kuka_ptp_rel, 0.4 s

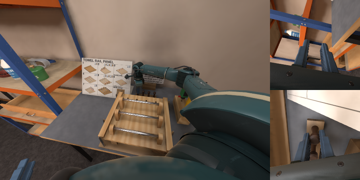R joints 70 50 -78 66 -101 83 -47, 545 -391 57, 0 -1 -100, 89 -46 0, 19. L joints 20 73 -80 128 -75 -59 -146, 394 231 112, 97 -26 -2, -2 -1 -100, 24. Torso joints 362. Base. Head -35 40. Camera 99 -49 540, 63 -44 -64, -57 -82 0

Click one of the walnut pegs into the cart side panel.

R: PTP_REL {A1 5.85, A2 1.88, A3 1.70, A4 3.57, A5 1.34, A6 7.62, A7 1.25}
R: GRIP(0.0)
